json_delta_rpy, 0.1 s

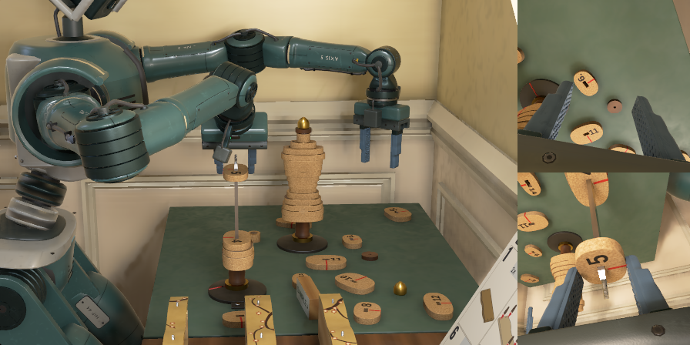R 329 -143 246, 1 59 -81, -100 3 0, 45. L 639 131 181, 0 0 -100, 74 -67 0, 61. Base. Camera 317 -1600 644, 4 96 -27, 100 -4 0

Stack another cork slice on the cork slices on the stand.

{"right": {"position": {"x": -0.1, "y": -0.7, "z": -0.1}, "rotation": {"roll": 4.0, "pitch": -0.1, "yaw": 0.0}, "grip": 0.39}}
